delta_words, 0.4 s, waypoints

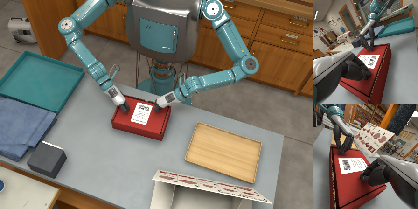R -106 1249 847, 34 94 1, 45 -15 -88, 0, tips 15 48 123, 23 51 125, 5 50 122. L 46 1253 856, -28 94 19, 84 15 52, 0, tips 12 -56 119, 20 -47 123, 5 -42 119. Base. Camera 1337, 3 82 57, 100 -3 0

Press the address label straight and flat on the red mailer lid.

R left 7 up 25 away 4 tipaway 1 open 1t501487503i499511502m499519506 L right 10 up 25 near 3 tipright 1t502522507i501480505m498473510 B500500500
